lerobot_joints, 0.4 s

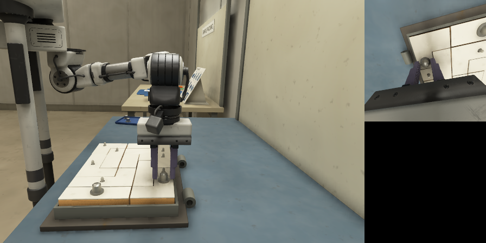R joints 31 100 92 82 80 89 -3, 417 -558 73, 0 0 -100, -94 35 0, 28. Torso joints 607. Base. Camera 243 -1010 316, 42 87 -25, 91 -42 3
{"j1.pos": 31.0, "j2.pos": 99.8, "j3.pos": 92.5, "j4.pos": 82.4, "j5.pos": 79.8, "j6.pos": 88.9, "j7.pos": -2.9, "grip.pos": 25, "t1.pos": 606.7, "forward.pos": 0.0, "left.pos": 0.0, "turn_left.pos": 0.0}

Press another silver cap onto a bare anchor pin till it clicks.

{"j1.pos": 26.7, "j2.pos": 102.0, "j3.pos": 90.3, "j4.pos": 87.3, "j5.pos": 77.9, "j6.pos": 90.3, "j7.pos": -3.8, "grip.pos": 25, "t1.pos": 606.6, "forward.pos": -0.1, "left.pos": -0.2, "turn_left.pos": 0.0}
